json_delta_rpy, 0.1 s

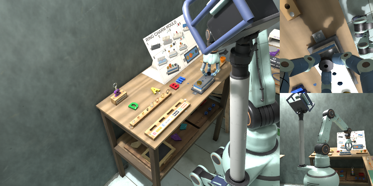R 359 -190 64, 0 0 -100, -67 74 0, 23, tips 0 -19 147, 17 9 147, -17 10 147. Base. Camera -285 719 923, 62 -40 -68, -61 -79 -9

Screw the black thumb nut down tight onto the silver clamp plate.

{"arm": {"rotation": {"roll": 0.0, "pitch": 0.0, "yaw": -7.6}, "grip": 0.05, "thumb": {"thumb_x": 0.0, "thumb_y": 3.1, "thumb_z": -1.7}, "index": {"index_x": -2.6, "index_y": -1.3, "index_z": -1.9}, "middle": {"middle_x": 5.6, "middle_y": -4.1, "middle_z": -3.1}}}
